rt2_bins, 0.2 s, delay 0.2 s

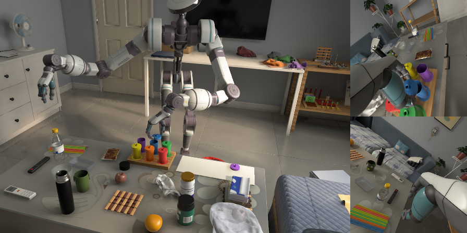R 520 -852 354, 7 -1 -100, 96 -25 7, 27, tips 21 25 153, 22 90 154, 9 54 93. L 634 -176 158, 0 0 -100, -43 90 0, 52, tips 20 -19 153, 30 -92 155, 6 -91 154. Camera 2145 -167 967, -91 7 -41, 6 100 3

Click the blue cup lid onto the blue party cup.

0 128 128 128 128 128 128 198 128 128 128 128 128 128 128 128 128 128 127 128 128 128 128 176 128 128 128 128 128 128 128 128 128
